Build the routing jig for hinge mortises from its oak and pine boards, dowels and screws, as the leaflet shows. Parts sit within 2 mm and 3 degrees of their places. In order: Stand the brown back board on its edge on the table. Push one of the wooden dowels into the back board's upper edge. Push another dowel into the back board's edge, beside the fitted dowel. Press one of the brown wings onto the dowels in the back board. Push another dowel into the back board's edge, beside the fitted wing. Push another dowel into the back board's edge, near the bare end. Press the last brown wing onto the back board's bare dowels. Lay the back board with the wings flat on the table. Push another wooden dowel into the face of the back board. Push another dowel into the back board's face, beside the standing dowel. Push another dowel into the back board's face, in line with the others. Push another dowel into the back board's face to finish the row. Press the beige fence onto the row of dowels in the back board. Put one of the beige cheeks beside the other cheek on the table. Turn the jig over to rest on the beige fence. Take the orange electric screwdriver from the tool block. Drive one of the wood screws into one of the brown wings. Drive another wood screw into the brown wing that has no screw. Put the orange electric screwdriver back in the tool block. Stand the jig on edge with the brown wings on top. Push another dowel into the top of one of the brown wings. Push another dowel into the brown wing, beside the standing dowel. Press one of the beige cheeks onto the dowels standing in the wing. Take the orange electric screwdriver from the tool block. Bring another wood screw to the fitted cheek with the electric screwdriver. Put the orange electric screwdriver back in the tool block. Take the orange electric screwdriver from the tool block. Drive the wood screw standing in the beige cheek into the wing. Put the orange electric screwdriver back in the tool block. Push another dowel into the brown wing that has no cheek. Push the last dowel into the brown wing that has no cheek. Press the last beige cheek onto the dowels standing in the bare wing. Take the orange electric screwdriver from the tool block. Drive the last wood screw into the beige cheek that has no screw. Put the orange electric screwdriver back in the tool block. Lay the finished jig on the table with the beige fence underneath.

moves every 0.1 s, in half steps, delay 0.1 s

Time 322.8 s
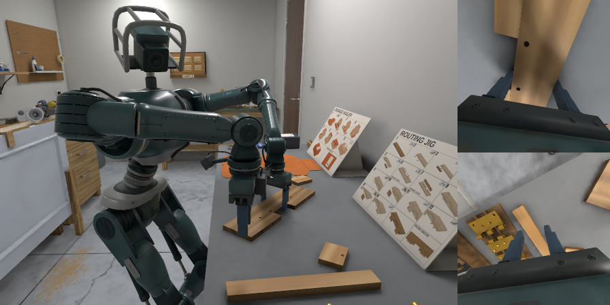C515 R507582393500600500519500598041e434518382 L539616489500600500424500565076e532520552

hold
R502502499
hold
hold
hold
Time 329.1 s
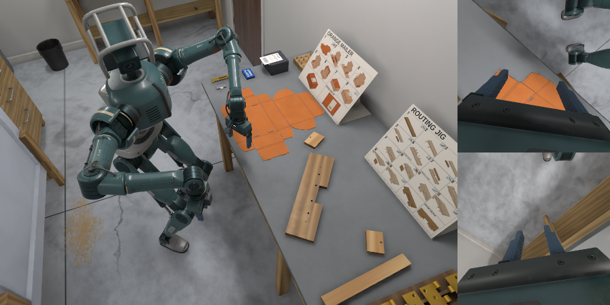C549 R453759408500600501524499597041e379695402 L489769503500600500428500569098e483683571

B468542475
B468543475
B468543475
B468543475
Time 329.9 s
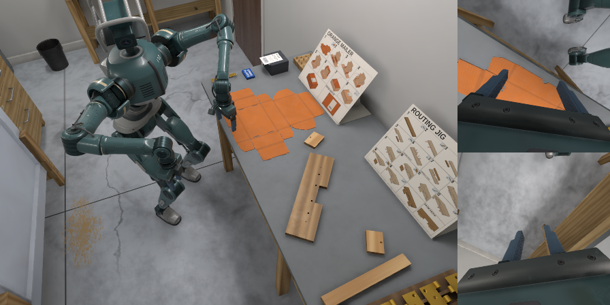C549 R425759443500600501539499592041e351695448 L475769531500600500439500579098e478683599

B468541475
B469541475
B469541476
B470539477
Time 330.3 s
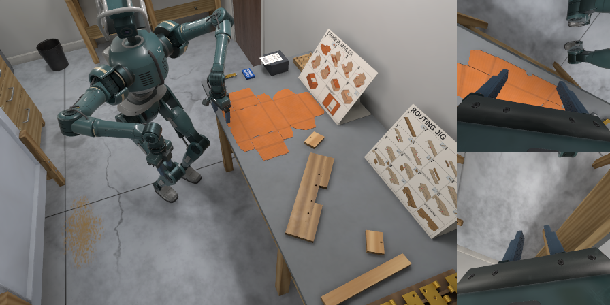C549 R414759459500600501544499590041e339695471 L470769543500600500444500583098e478683613

B471538477
B472538477
B473537478
B473536479
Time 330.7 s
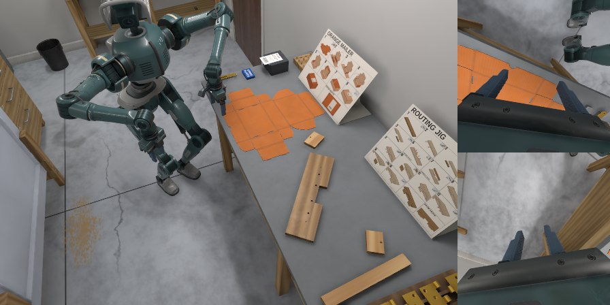C549 R404759477500600501550499586041e330695494 L465769557500600500450500586098e478683627

B473535480
B474534480
B475532481
B477530482
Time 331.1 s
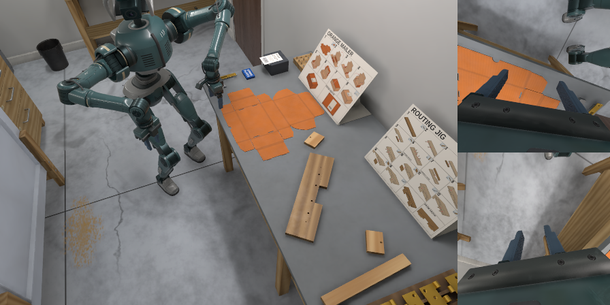C549 R395759496500600501556500583041e324695515 L462769572500600500456500590098e479683639

B478529483
B479528484
B480526485
B482524485
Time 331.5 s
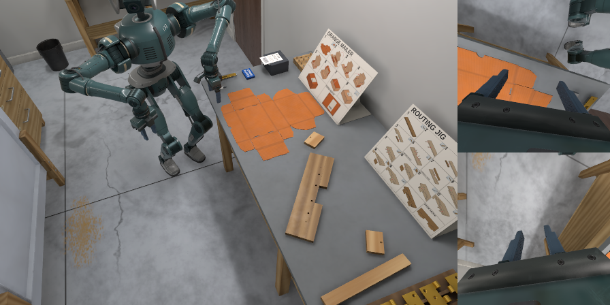C549 R390759508500600501560500580041e319695533 L460769581500600500460500592098e481683648

B483522486
B484520488
B485519489
B487517490
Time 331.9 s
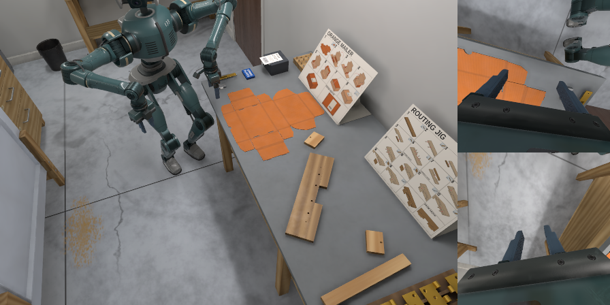C549 R386759521500600501564500577041e316695548 L459769591500600500464500593098e482683656

B488515491
B490513492
B492511493
B493509494
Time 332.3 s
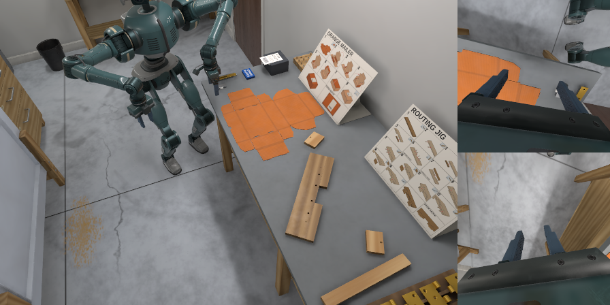C549 R383759529500600501566500575041e314695557 L458769597500600500467500594098e483683661

B494507496
B496505497
B498503498
hold
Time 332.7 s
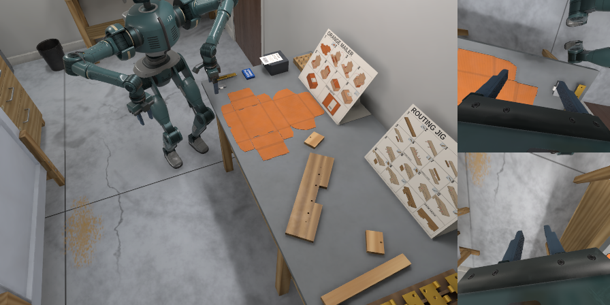C549 R382759533500600501567500575041e314695562 L458769600500600500468500595098e484683664

B498504499
B496510497
B494517495
B491523492
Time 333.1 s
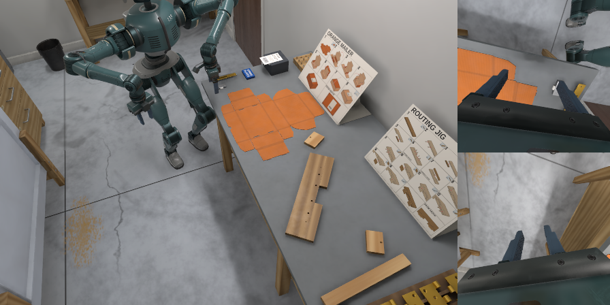C549 R382759535500600501567499574041e314695564 L458769601500600500469500595098e485683665

B489528491
B488532489
B487535489
B487536488
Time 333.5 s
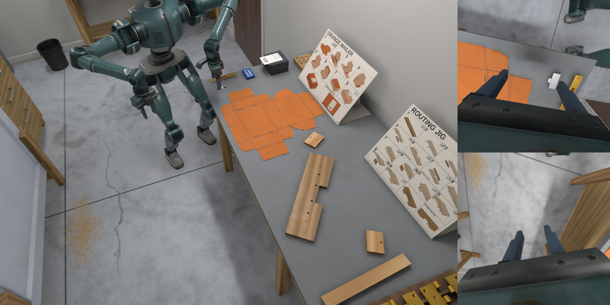C549 R384759545500600501569499572041e317695576 L462769609500600500471500596098e490683672

B487536488
B487535488
B487533489
B488531490
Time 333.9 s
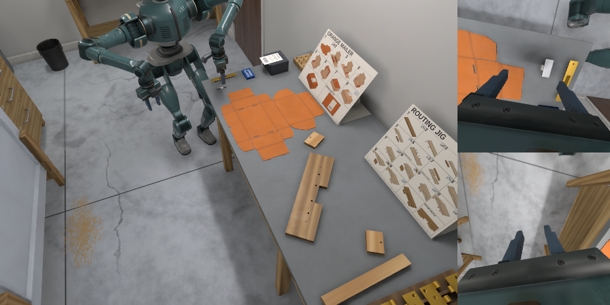C549 R388759559500600501571500570041e322695592 L468769620500600500474500597098e498683682

B490526491
B493521493
B495515495
B497509497
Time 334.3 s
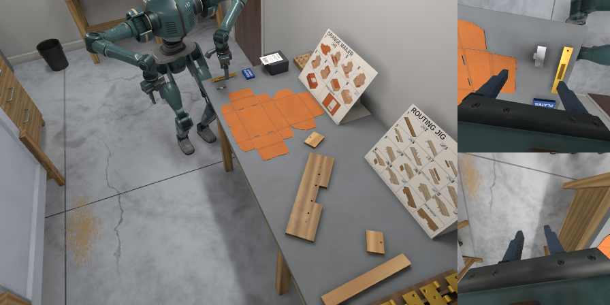C549 R391759569500600500573500568041e326695604 L473769629500600500477500597098e505683689

hold
hold
hold
hold
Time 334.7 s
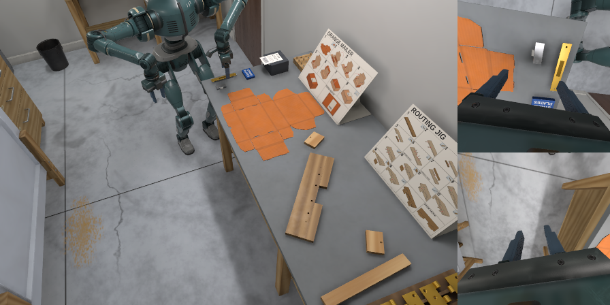C549 R392759571500600501574500568041e326695606 L474769630500600500477500597098e506683691

hold
L512476504497490499460
L530452506495480498460
L556440511490472497460
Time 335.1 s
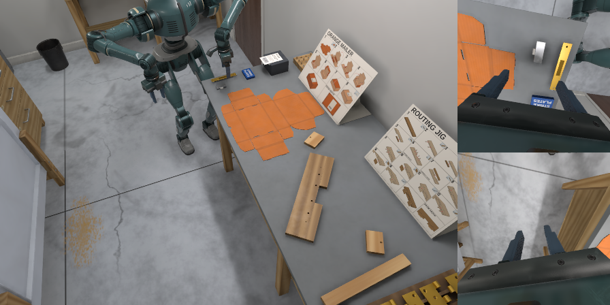C549 R392759571500600501574499568041e326695606 L475766630500600499473501596090e506682692

L577446518490468497460
L596464521491464499460
L604484525489462500460
L608496525489462498462
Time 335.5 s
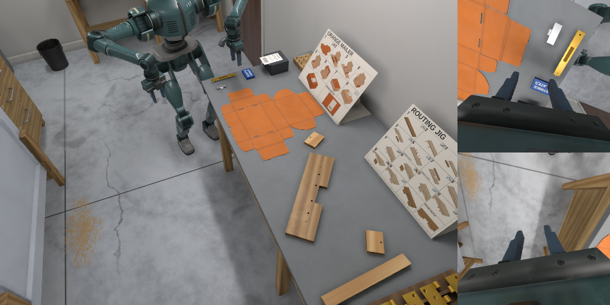C549 R392759571500600501574499568041e327695606 L490757633502600493454507588058e512677704

L606498526489464500500e540524566
L610498524487464501500e542534565
L610500524487464501500e540542564
L610500524487462501500e531538559
